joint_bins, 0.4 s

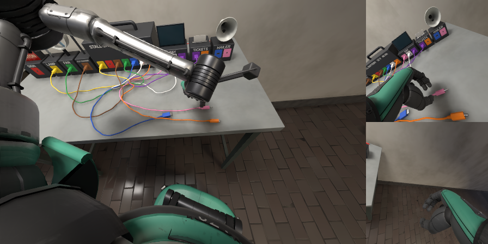R joints 149 84 -83 113 -90 109 -139, 394 -386 360, 1 1 -100, 96 -27 0, 24, tips 15 27 124, 24 66 125, 6 66 125, -10 40 66, -21 39 59. L joints 123 38 -114 131 59 -90 127, 458 100 54, 10 -4 -99, -86 -50 -6, 19, tips 14 -30 125, 23 -64 126, 6 -63 126, -10 -40 66, -21 -39 59. Torso joints 175. Base. Head 21 46. Camera 164 29 385, 48 25 -84, 35 -93 -8

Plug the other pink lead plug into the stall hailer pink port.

128 128 128 128 128 128 128 63 128 128 128 128 128 128 128 128 128 128 128 128 128 128 128 127 128 127 129 126 130 127 50 128 128 128 128 128 128 128 128 128 128 128 128 128 128 128 128 128 128 128 128 128
